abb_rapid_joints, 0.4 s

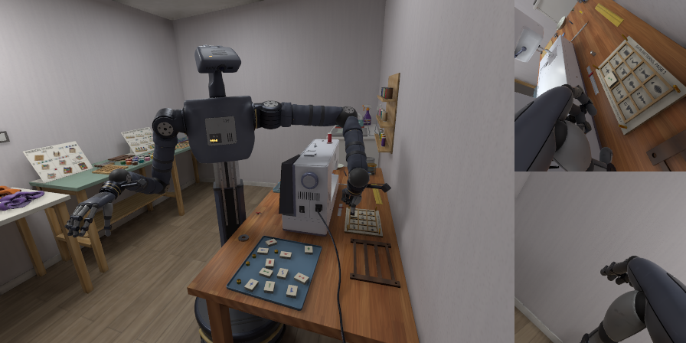R joints -20 17 28 132 23 -50 4, 448 -409 268, 52 -11 -85, 83 -17 53, 96, tips 15 -12 123, 21 106 124, 4 106 125, -13 107 122, -28 104 102. L joints 67 81 -107 96 -98 90 -12, 265 526 124, -7 -14 -99, 89 -46 0, 32, tips 16 -15 109, 15 -79 109, 6 -43 74, -10 -41 65, -22 -39 59. Torso joints 785. Base. Camera 1184 30 644, -95 10 -30, 13 99 -7
T_ROB_R: MoveAbsJ [-19.6,17.4,27.9,131.9,23.4,-49.7,3.6], vmax, fine, tool0;
T_ROB_R: g_MoveTo 96.0;
T_ROB_R: Set_thumb [15.0,-12.1,123.0];
T_ROB_R: Set_index [21.1,105.7,124.2];
T_ROB_R: Set_middle [4.0,106.4,125.3];
T_ROB_R: Set_ring [-12.5,106.8,121.6];
T_ROB_R: Set_little [-28.2,104.4,102.2];
T_ROB_L: MoveAbsJ [67.2,81.4,-106.7,96.1,-97.5,89.6,-12.4], vmax, fine, tool0;
T_ROB_L: g_MoveTo 31.8;
T_ROB_L: Set_thumb [15.7,-14.7,108.5];
T_ROB_L: Set_index [15.5,-79.4,109.1];
T_ROB_L: Set_middle [6.2,-43.5,74.3];
T_ROB_L: Set_ring [-9.7,-40.8,65.4];
T_ROB_L: Set_little [-21.6,-38.7,59.0];
Set_torso [785.2];
Set_base [0.0,0.0,0.0];

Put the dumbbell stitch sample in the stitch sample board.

T_ROB_R: MoveAbsJ [-19.6,17.4,28.0,131.9,23.5,-49.8,3.6], vmax, fine, tool0;
T_ROB_R: Set_thumb [14.9,-12.0,123.1];
T_ROB_R: Set_index [21.1,105.6,124.3];
T_ROB_R: Set_middle [3.9,106.3,125.3];
T_ROB_R: Set_ring [-12.6,106.7,121.6];
T_ROB_R: Set_little [-28.2,104.3,102.2];
T_ROB_L: MoveAbsJ [75.1,67.4,-104.6,87.1,-89.3,98.8,-5.8], vmax, fine, tool0;
T_ROB_L: Set_thumb [15.7,-15.4,108.7];
T_ROB_L: Set_index [15.5,-79.4,108.5];
T_ROB_L: Set_middle [6.2,-43.5,74.5];
T_ROB_L: Set_ring [-9.7,-39.8,66.4];
T_ROB_L: Set_little [-21.5,-39.5,59.6];
Set_torso [784.3];
